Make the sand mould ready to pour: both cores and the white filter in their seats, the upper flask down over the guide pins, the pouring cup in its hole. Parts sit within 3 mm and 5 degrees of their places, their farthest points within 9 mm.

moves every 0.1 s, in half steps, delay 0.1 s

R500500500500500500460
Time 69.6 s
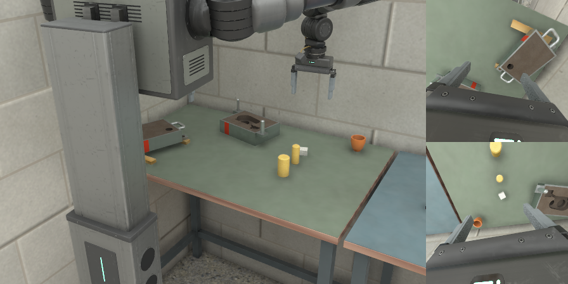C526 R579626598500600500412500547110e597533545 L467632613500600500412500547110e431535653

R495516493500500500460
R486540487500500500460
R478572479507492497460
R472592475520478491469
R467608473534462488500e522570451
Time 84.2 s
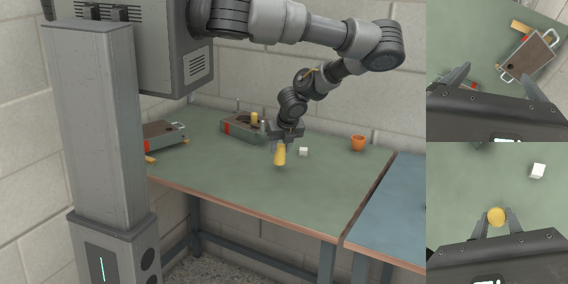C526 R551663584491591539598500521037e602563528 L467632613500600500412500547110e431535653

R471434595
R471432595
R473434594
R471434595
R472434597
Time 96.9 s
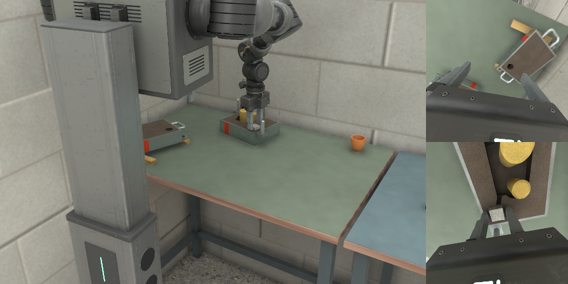C526 R536667635501600500573500569038e552560588 L468632612500600499409501542101e432536652

R485422450498538501500 L552500469489424496460
R477434423500558500500 L555498470489412494460
R470458400500576500500 L552498473490408491464
R465482389500584500500e559508459 L542500477491406489500e512516497
R462494386498588501500e547518462 L536500482493406488500
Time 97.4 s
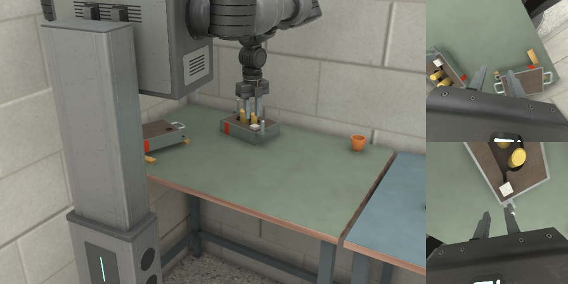C526 R531653618501600500595499531030e568553579 L480632605508599493404506473030e436540651

R462500388498586501500e536526467 L528498490494408487500
R464502391498584501500e530532469 L522498495496406486500
R472502416500566500500e518522481 L513500499500406485500
R481502441500546500500e507502495 L505500502502406484500
R492500471500524500500 L497498508503406486500e553466471
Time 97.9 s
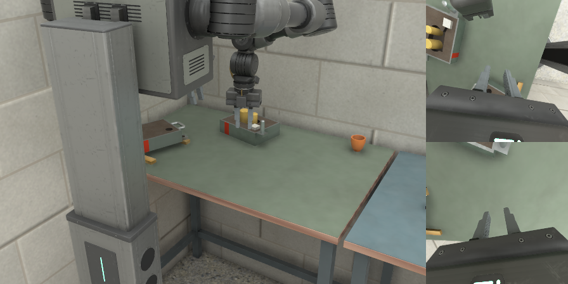C526 R523653594500600500594500466030e574558574 L486632604522597503454513412029e441542649

R495500489498510501500 L488498514505406487500e571448456
L478498520509406490500e582436443
L472498521509406490500e585446430
L463498525511406491500e583442425
L451498528513406494500e573458427
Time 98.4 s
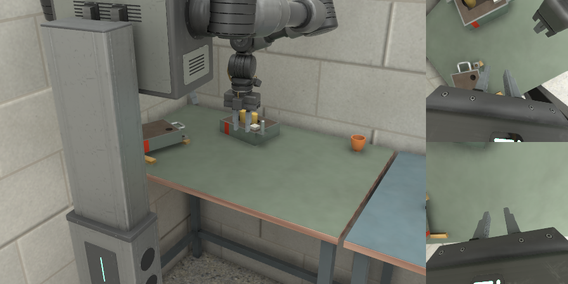C526 R522653591500600500591500459030e574558574 L482631608521594527533519408029e460529635

L441498534514406496500e553476442
L438500533512410497500e530492468
L445500528510428498500
L460498519507450501500
L478500510503474503500
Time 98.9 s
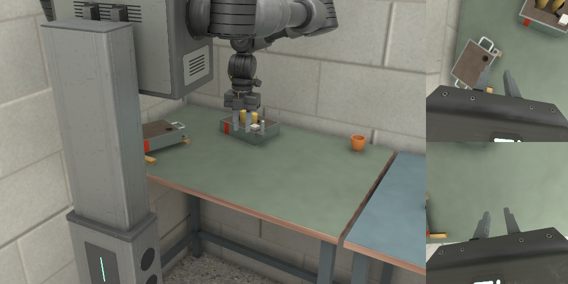C526 R522653591500600500591500459030e574558574 L468631615497590544585525454029e467526627

hold
hold
hold
hold
B500500498
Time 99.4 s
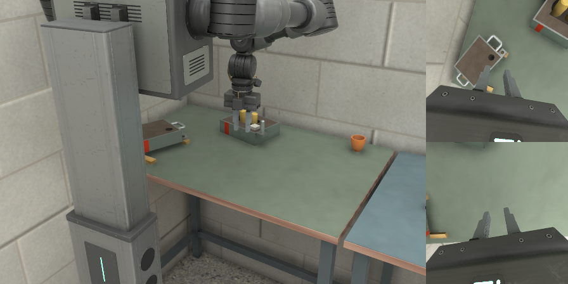C526 R522653591500600500591500459030e574558574 L466631616493590544588526461029e467526627

B500500493
B500500486
B500500478
B500500470
B500500462
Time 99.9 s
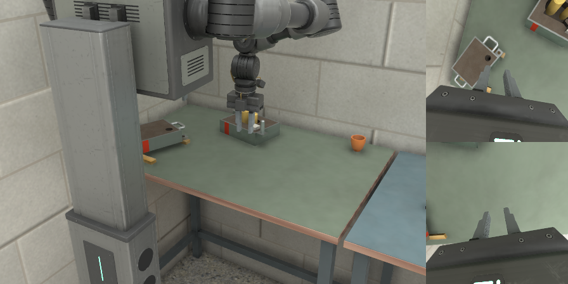C526 R526653587500600500589500454030e577558566 L472631615496590544586526456029e473526625

R502500499 L502498499 B500500455
B500500448
R501498497 B500500442
L501500497 B500500437
B500500432
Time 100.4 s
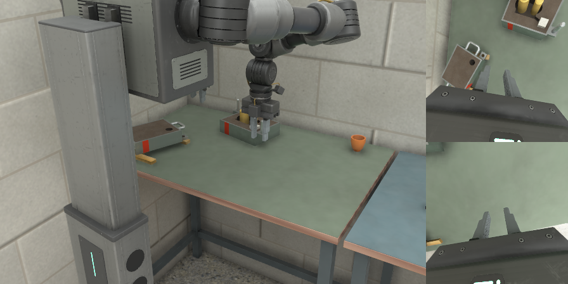C526 R538653570500600500579500438030e584557541 L490631608504590544576526440029e493526618

B500500426
B500500423
R499500498 B500500419
L500500500 B500500416
R499500498 B500500414
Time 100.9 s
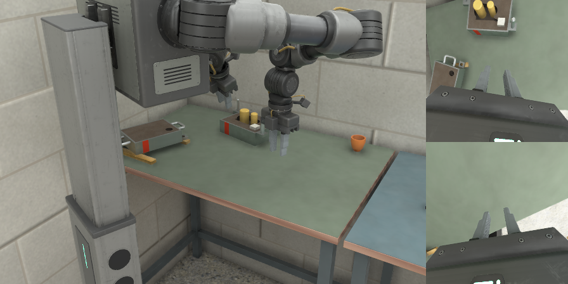C526 R549653543500600500558500419030e585557501 L513631593516590541556526421029e519526601

B500500413
B500500411
B500500411
B500500412
B500500413
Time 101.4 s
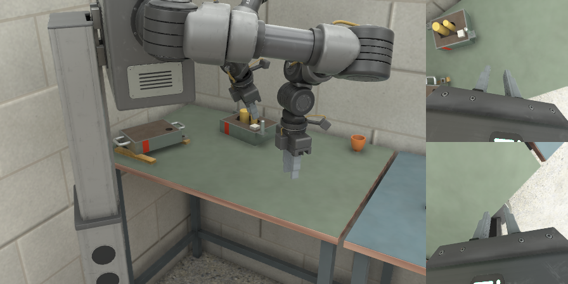C526 R552653510500600500530500405030e573557459 L533631568528590534529526408029e541526575

B500500415
B500500418
B500500422
B500500425
B500500429
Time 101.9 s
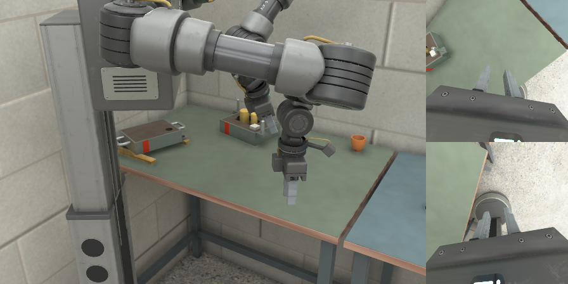C526 R545653480500600500501500400030e550557425 L544631541537590525501526404029e554526545

B500500435
B500500441
R501500502 B500500446
B500500453
B500500460
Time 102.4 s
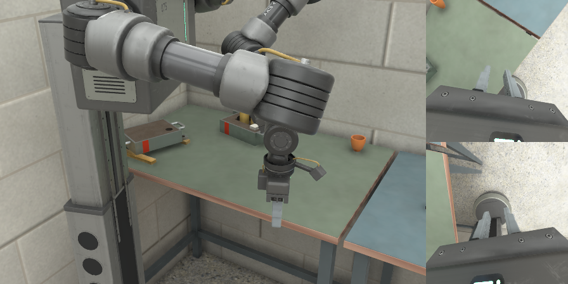C526 R535653460500600500480500402030e529558406 L547631520541590517481526405029e557526522

B500500468
B500500475
L499500503 B500500483
R502500504 L500500504 B500500491
B504500497
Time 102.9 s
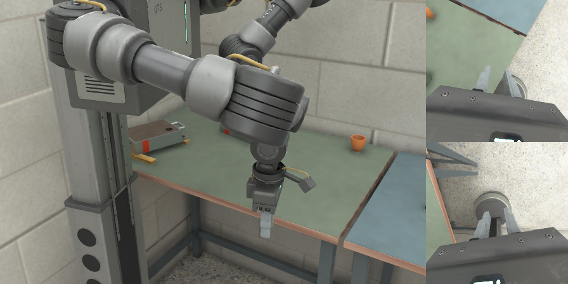C526 R530653453500600500472500404030e520558400 L546631512543590513473526407029e557526513

B514500500
B529500501
R507502497 B543500501
B554500501
B560500500
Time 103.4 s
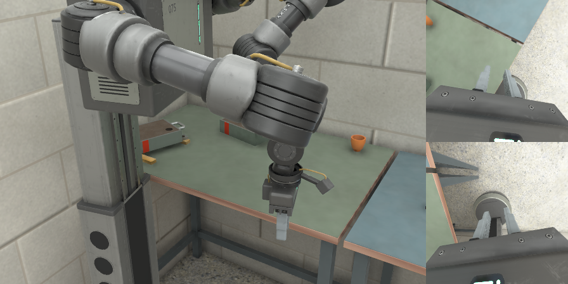C526 R544652449500600500473500404030e535557395 L561631507543589513474526407029e572526508

B561500500
B557500500
B549500500
B536500500
B521500500
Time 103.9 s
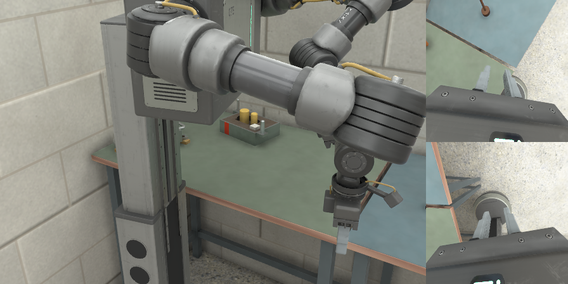C526 R571653439499600500472500404030e560557385 L588631498542590513473526407029e598526499

B507500501
B500500504
B499500508
B499500514
B500500519
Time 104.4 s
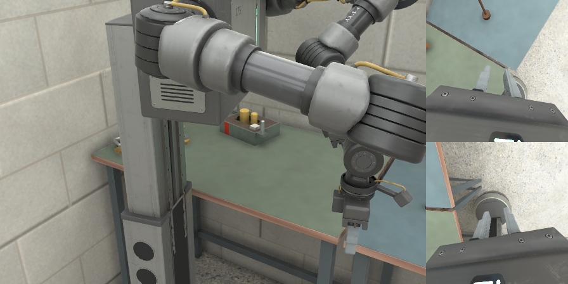C526 R572652440500600500474500403030e564557386 L588631500543589514476526407029e599526501

B500500524
L503500501 B501500529
B500500534
R497498503 B500500537
B500500542
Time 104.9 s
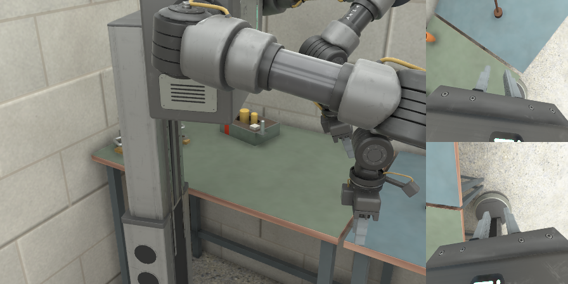C526 R580653450500600500485500401030e576557395 L588631510541590519486526405029e599526513

R501500502 B500500546
L503502501 B500500551
B500500555
B500500559
B500500563
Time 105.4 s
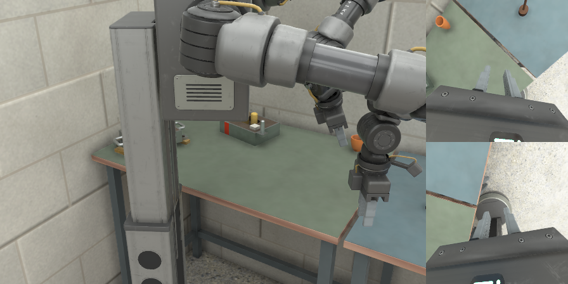C526 R588653467500600500503500400030e595558413 L586631529536590526503526404029e595526533

B500500567
B500500570
R501500502 B500500572
B500500576
B500500579
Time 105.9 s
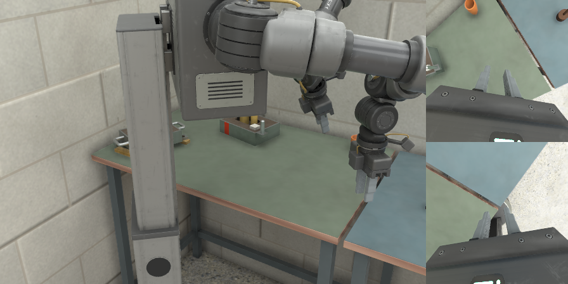C526 R594653494500600500529500404030e614558443 L576631552529590534528526408029e584526559

B500500580
L498498501 B500500583
L498498501500498500500 B500500586
B500500587
B500500588
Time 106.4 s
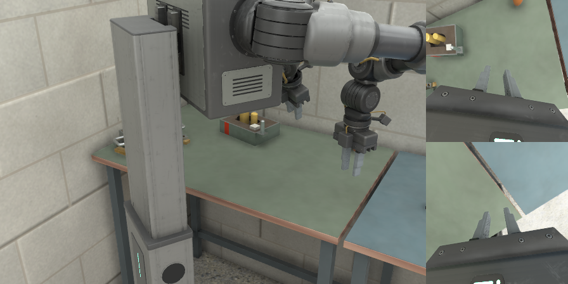C526 R592653525500600500556500417030e626558483 L557631576517590541554526420029e564526584

B500500591
R498500501500498500500 B500500592
L498500501 B500500591
B500500590
B500500591
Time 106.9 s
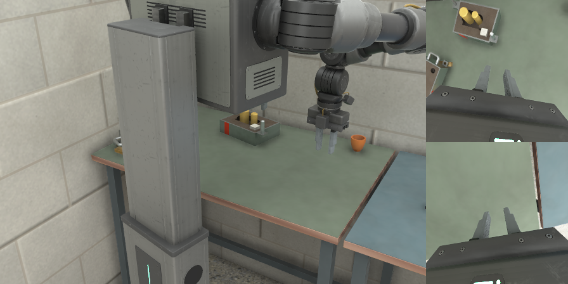C526 R579653557500600500580500440030e625558528 L530631594503590544577526442029e533526604

B500500591
B500500593
B500500592
B500500591
B500500590
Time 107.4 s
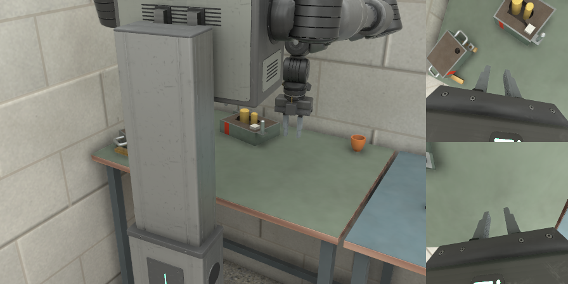C526 R557653584500600499595500469030e610558571 L498631602488590543592526470029e498526613

B500500586
B500500586
B500500583
B500500582
B500500578
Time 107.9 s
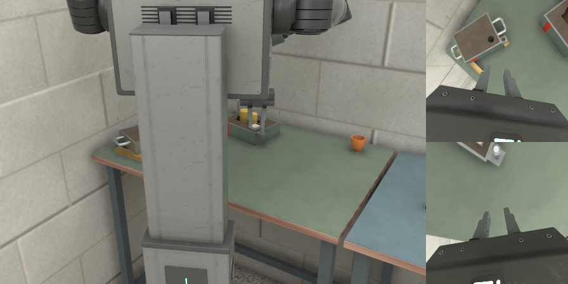C526 R529653600500600499600500499030e584558604 L468631601476590537597526499029e465526611

B500500577
B500500572
R502498499 B500500569
L502500499 B500500565
B500500563
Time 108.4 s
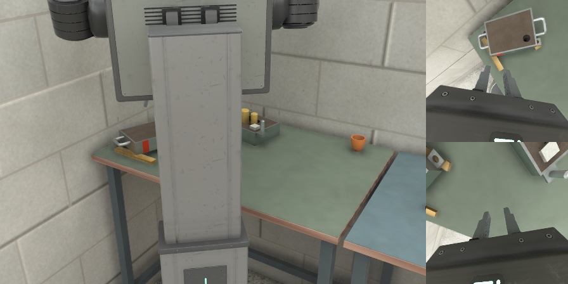C526 R503653607500600499597500525030e555557625 L444631592467590530594526524029e438526601

R502500499 B500500560
B500500555
B500500551
B500500547
B500500542
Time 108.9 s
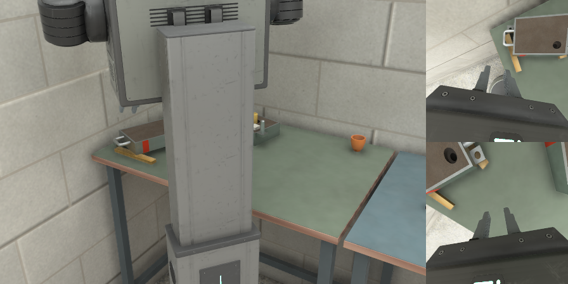C526 R483653608500600500590500543030e530557636 L427631582462590523587526542029e420526589

B500500538
B500500532
R502500499500502500500 B500500529
L503500501 B500500524
B500500519
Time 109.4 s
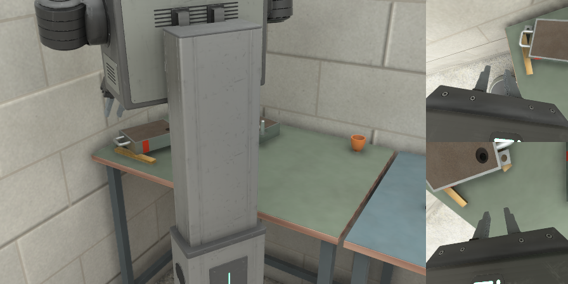C526 R471653606500600500585500553030e514558639 L419631574460590519582526552029e410526581

L502498499500502500500 B500500513
L502498499 B500500509
hold
L501500502
hold
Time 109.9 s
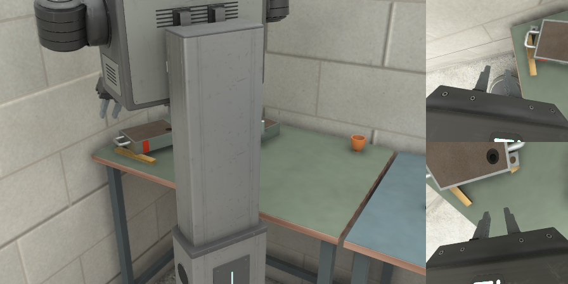C526 R468653606500600500584500555030e511558640 L417631572459590518581526553029e408526578

hold
hold
R498502516 L497510514
R499506538 L495522535
R497514569 L493538560
R497520593500498500500 L491552580
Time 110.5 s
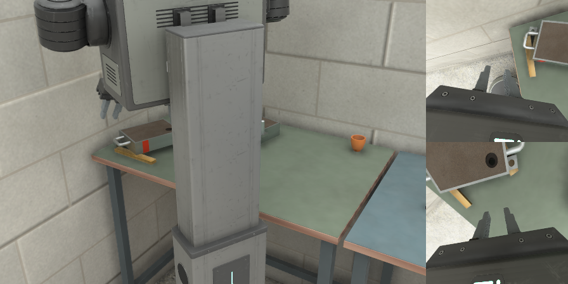C526 R468653610500600500584500555030e514557641 L417634576459590518581526553029e406529579

R497522608 L490558592500498500500
R496520611 L488558594
R495520609 L490558592e487564501
R497520604e502502499 L491560589502500499500e491570500
R496514582e493498499 L491562576e494578496
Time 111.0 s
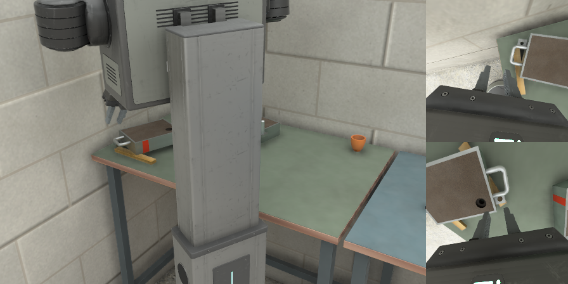C526 R467659637500600499583500556030e518558642 L414648599459590517580527554029e403544579

R498510555 L493560560e500572496
R499504527500498500500 L496550532e505558496
L499532513e500538496
L503516501
hold
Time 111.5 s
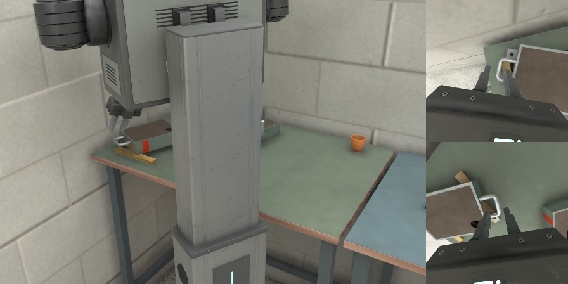C526 R466661648500600499583500556030e517558642 L413660610459590517580526554029e403557578

hold
hold
R500518500 L498516501e496524495
R501536502503500501500 L498534501500498500500e496544491
R501556502 L492556501e496562486
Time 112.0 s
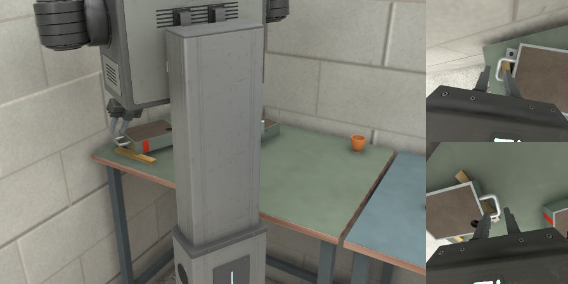C526 R466663648500600499583500556030e516560641 L413663610459590517580526554029e402561577

R499564503 L485560506e495564483
R498558501 L485554506e492560482
R500540500 L487536506e494542485
R502518499 L493518503
hold
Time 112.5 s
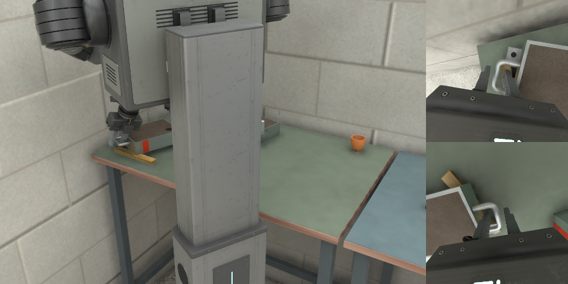C526 R466675648500600500583500556030e514568639 L410675611459590517580526555029e401573573

hold
R500498500500500500470 L502498499501500502470
hold
hold
R500500500
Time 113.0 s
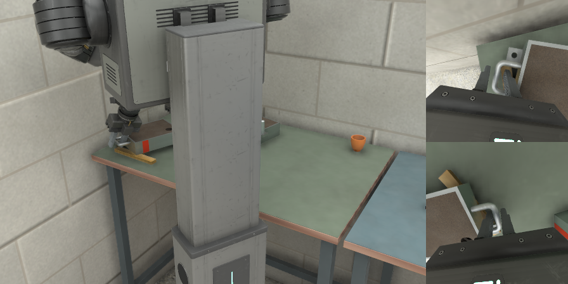C526 R466676648500600500582500557011e514568639 L410675611458589517579527555021e401573573

L499500498
hold
L499500498502496499500
hold
hold
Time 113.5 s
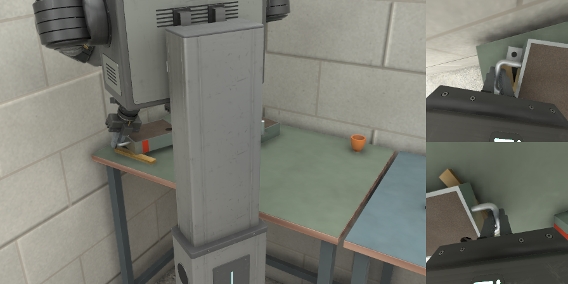C526 R466676648500600500582500557011e514568639 L410675611459590518580526553011e401572573

R499480498 L498480496
R500458491 L500458489
R499426468 L500426470
R502398438 L504400439e471418513
R502392414 L505394415e481396517
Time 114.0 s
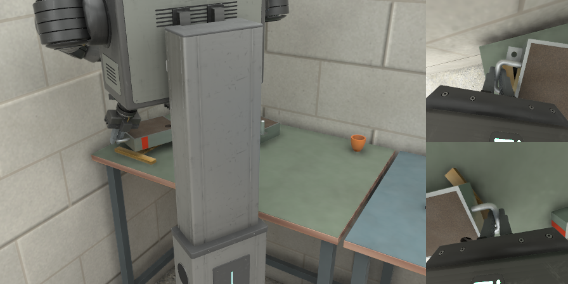C526 R466668645500600500582500558011e517561641 L410667608460590517581526553011e395564574

R501402406 L503404407e504384520
R502424414 L503426416e515404515
R500442435 L501442436e523422512
R499464463e496482502 L499466463e518456507
Re496492500 L500482485e511480504
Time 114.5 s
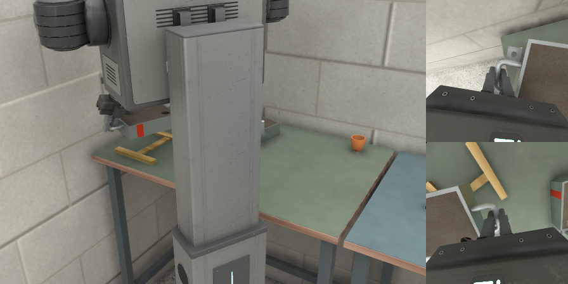C526 R467649625500600501582500557011e518552643 L411649588460590518580525554011e396543577

Le508492503
hold
hold
L502494495501494502500
R500490496500506500500
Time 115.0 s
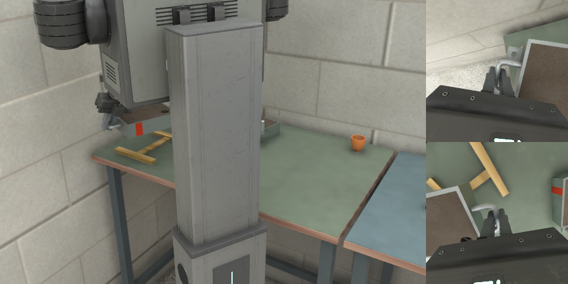C526 R467649625500600500582500558011e518552643 L410648588460590518580526554011e397543577

hold
hold
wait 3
R499488494
hold
hold
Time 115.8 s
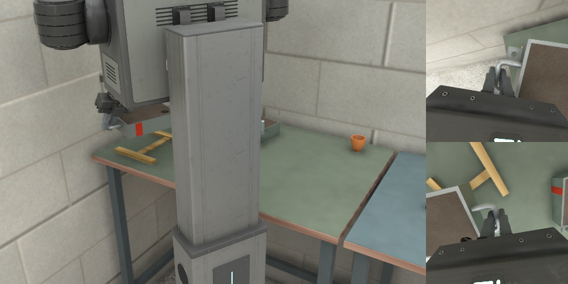C526 R467649625500600500582499557011e517552642 L410648588460590518581526553011e397543577

R499490494
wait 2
B500500499
B501500491
B503500479
R503490497 B505500465
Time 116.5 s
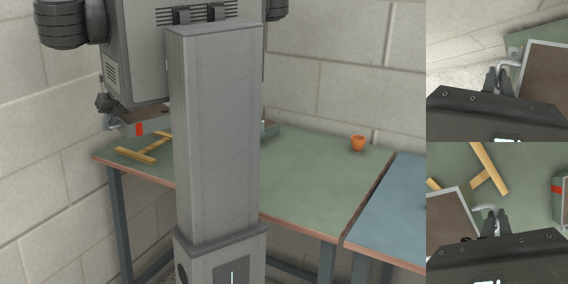C526 R468649625501600500583499556011e521552642 L411648589460590519581525552011e398543580

L507492501 B507500453
B509500442
R504492498 L507492501 B510499433
B511499426
R502490495 L506492498501494502500 B512499422
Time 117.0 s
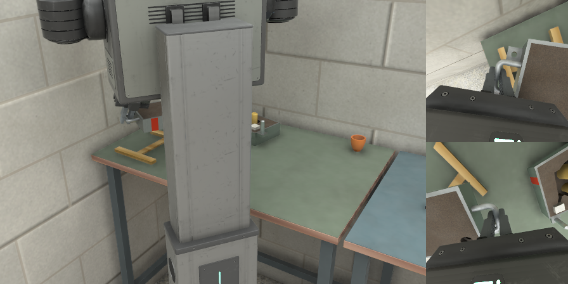C526 R491649631501600500592499539011e548552637 L428648607464590526590526535011e415543601

B512499420
B512499420
B512499422
B511499425
B510499431
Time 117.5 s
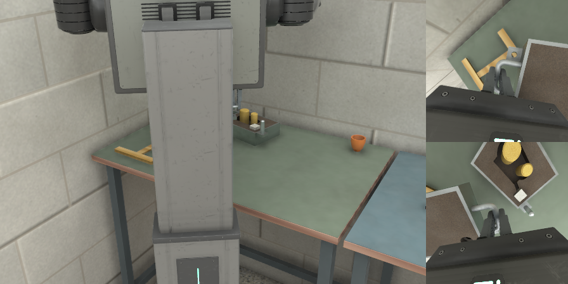C526 R525649631501600500599500511011e581552620 L458648626473590535596526509011e444543624

B509499438
L498492494 B508499448
R494490496 B506500460
R492490497 L496492495 B504500474
B502500486
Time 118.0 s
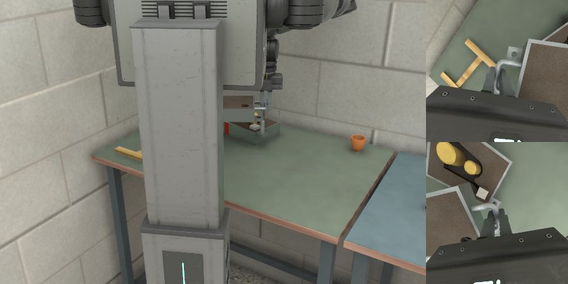C526 R547649625500600500600500492011e598552606 L480648633480589540596526490011e463543633

R490490498 L494492496
hold
hold
L500492496
hold
